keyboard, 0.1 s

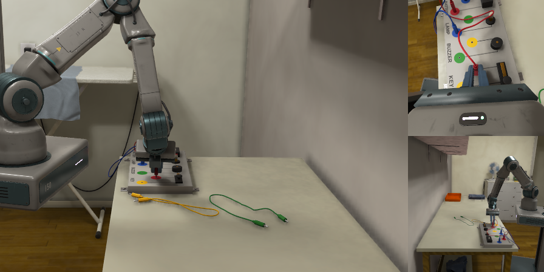R -121 546 1568, -2 77 64, 100 1 2, 10. Camera 605, 1 27 96, 100 -4 0

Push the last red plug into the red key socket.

> x9
